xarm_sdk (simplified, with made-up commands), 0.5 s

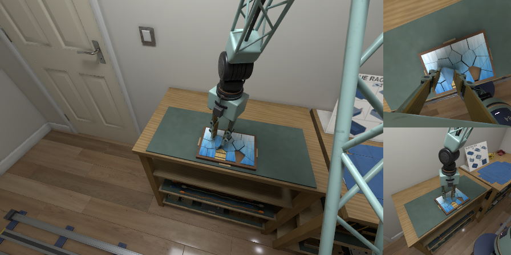R 567 231 84, 1 2 -100, -46 -89 -2, 45. Camera 57 230 674, 66 17 -73, 25 -97 0
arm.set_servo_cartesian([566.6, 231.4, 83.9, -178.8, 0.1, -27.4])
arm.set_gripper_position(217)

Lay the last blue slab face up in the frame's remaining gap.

arm.set_servo_cartesian([531.7, 137.4, 76.3, -179.8, -0.1, -26.2])
arm.set_gripper_position(192)
